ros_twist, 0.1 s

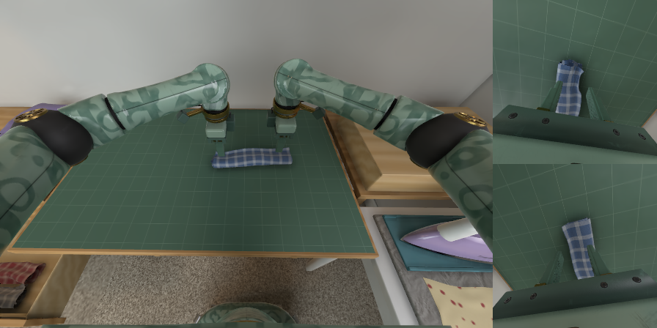R 591 -101 873, 6 0 -100, -100 0 -6, 46. L 577 77 869, 6 0 -100, 100 -1 6, 46. Base. Head 0 52. Camera 177 0 1284, 62 0 -78, 0 -100 0

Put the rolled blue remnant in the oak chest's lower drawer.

right_twist: {linear: {x: -0.045, y: 0.003, z: 0.001}, angular: {x: 0.00, y: -0.06, z: 0.00}}
right_gripper: {position: 0.046}
left_twist: {linear: {x: -0.047, y: -0.002, z: -0.002}, angular: {x: 0.00, y: -0.06, z: 0.00}}
left_gripper: {position: 0.046}
cmd_vel: {linear: {x: 0.000, y: 0.000}, angular: {z: 0.00}}
head: {pan: 0.00, tilt: 0.00}
